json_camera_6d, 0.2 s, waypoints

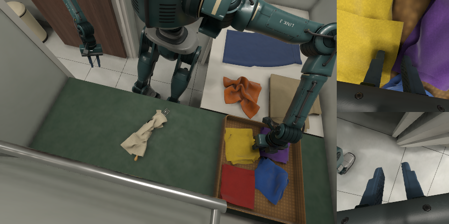R -442 -288 938, -13 62 78, -94 18 -30, 29. L 426 168 728, 3 45 89, 99 10 -9, 27. Base. Camera 1530, 5 -36 -93
{"right": {"position": [-0.442, -0.288, 0.938], "rotation": [0.325, 0.766, -0.555, -0.937, 0.180, -0.301], "gripper": 0.029}, "left": {"position": [0.426, 0.168, 0.728], "rotation": [0.125, -0.888, 0.443, 0.992, 0.097, -0.085], "gripper": 0.027}, "base": [0.000, 0.000, 0.000]}

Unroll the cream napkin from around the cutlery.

{"right": {"position": [-0.442, -0.288, 0.938], "rotation": [0.325, 0.766, -0.555, -0.937, 0.180, -0.301], "gripper": 0.029}, "left": {"position": [0.428, 0.164, 0.712], "rotation": [0.126, -0.888, 0.443, 0.991, 0.098, -0.086], "gripper": 0.030}, "base": [0.000, 0.000, 0.000]}
